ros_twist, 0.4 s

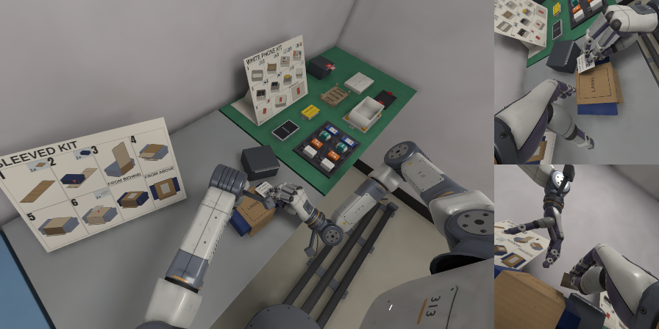R 455 -237 116, 93 9 -34, 34 3 94, 0, tips 15 39 124, 21 51 126, 4 53 125, -13 49 121, -27 49 109. L 518 -118 125, -4 21 -98, -27 94 21, 96, tips 15 12 123, 21 -106 124, 4 -106 125, -12 -107 122, -28 -103 103. Base. Camera 358 178 789, 28 -53 -80, -77 -62 15

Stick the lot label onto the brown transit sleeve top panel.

right_twist: {linear: {x: 0.020, y: 0.107, z: -0.026}, angular: {x: 0.00, y: -0.08, z: 0.17}}
right_gripper: {position: 0.000}
right_thumb: {thumb_x: 0.000, thumb_y: 0.000, thumb_z: 0.000}
right_index: {index_x: 0.000, index_y: 0.000, index_z: 0.000}
right_middle: {middle_x: 0.000, middle_y: 0.000, middle_z: 0.000}
right_ring: {ring_x: 0.000, ring_y: 0.000, ring_z: 0.000}
right_little: {little_x: 0.000, little_y: 0.000, little_z: 0.000}
left_twist: {linear: {x: 0.002, y: -0.002, z: 0.012}, angular: {x: 0.22, y: -0.07, z: -0.42}}
left_gripper: {position: 0.096}
left_thumb: {thumb_x: 0.000, thumb_y: 0.000, thumb_z: 0.000}
left_index: {index_x: 0.000, index_y: 0.000, index_z: 0.000}
left_middle: {middle_x: 0.000, middle_y: 0.000, middle_z: 0.000}
left_ring: {ring_x: 0.000, ring_y: 0.000, ring_z: 0.000}
left_little: {little_x: 0.000, little_y: 0.000, little_z: 0.000}
cmd_vel: {linear: {x: 0.000, y: 0.000}, angular: {z: 0.000}}
